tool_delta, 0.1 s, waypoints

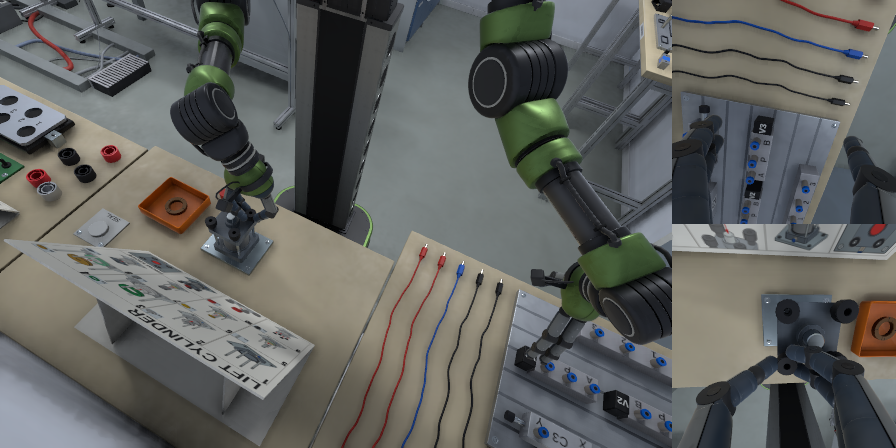R -111 604 426, -6 100 2, -93 -7 36, 11, tips 0 -14 144, 12 11 145, -12 16 147. L 436 585 224, 0 100 0, 36 0 93, 126, tips 0 75 145, 12 -74 147, -12 -74 147. Base. Camera 726, 9 82 56, 99 -10 0

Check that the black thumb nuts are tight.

R500500500500495583489t500517493i500492497m500480493 L501500499 B500500500
